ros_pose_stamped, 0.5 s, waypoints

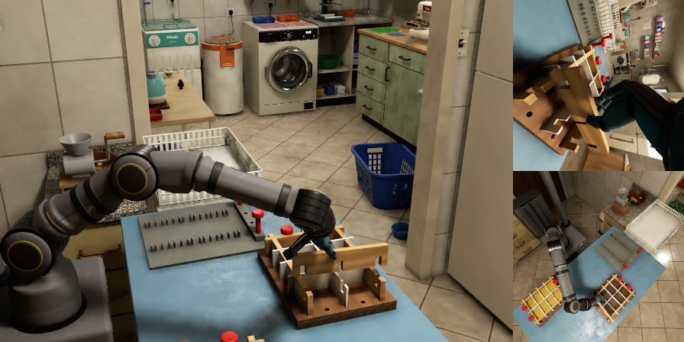R 634 -109 145, 51 -2 -86, 8 100 3, 8, tips 13 27 104, 20 48 106, 6 48 105. Base. Camera 190 -1015 752, 28 88 -39, 95 -31 -2
pose: {position: {x: 0.6336, y: -0.1092, z: 0.1454}, orientation: {x: 0.043, y: 0.963, z: 0.004, w: 0.267}}
gripper: {position: 0.0082}
thumb: {thumb_x: 0.0130, thumb_y: 0.0270, thumb_z: 0.1042}
index: {index_x: 0.0200, index_y: 0.0476, index_z: 0.1058}
middle: {middle_x: 0.0055, middle_y: 0.0481, middle_z: 0.1053}
base: {forward: 0.0000, left: 0.0000, turn_left: 0.000}

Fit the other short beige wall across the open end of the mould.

pose: {position: {x: 0.6367, y: -0.1266, z: 0.1280}, orientation: {x: 0.005, y: 0.963, z: 0.017, w: 0.270}}
gripper: {position: 0.0000}
thumb: {thumb_x: 0.0150, thumb_y: 0.0340, thumb_z: 0.1022}
index: {index_x: 0.0192, index_y: 0.0437, index_z: 0.1045}
middle: {middle_x: 0.0053, middle_y: 0.0448, middle_z: 0.1040}
base: {forward: 0.0000, left: -0.0001, turn_left: 0.000}
